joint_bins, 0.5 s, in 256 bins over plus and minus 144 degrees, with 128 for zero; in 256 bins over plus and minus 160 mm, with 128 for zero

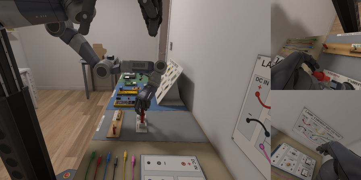R joints -39 102 59 101 -75 -101 -59, 488 -258 490, 0 0 -100, 100 0 0, 96, tips 15 -12 123, 21 106 124, 4 106 125, -13 107 122, -28 104 102. L joints 2 48 -7 42 37 -110 -119, 510 124 108, 0 0 -100, 61 80 0, 37, tips 16 -21 125, 23 -73 126, 6 -73 125, -10 -41 63, -21 -40 57. Torso joints 697. Base. Camera 548 -510 482, -11 92 -38, 99 12 0

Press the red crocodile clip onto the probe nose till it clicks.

128 128 128 128 128 128 128 255 128 128 128 128 128 128 128 128 128 128 128 128 128 128 128 128 116 137 152 127 136 160 96 128 128 128 128 128 128 128 128 128 128 128 128 128 128 129 128 128 128 128
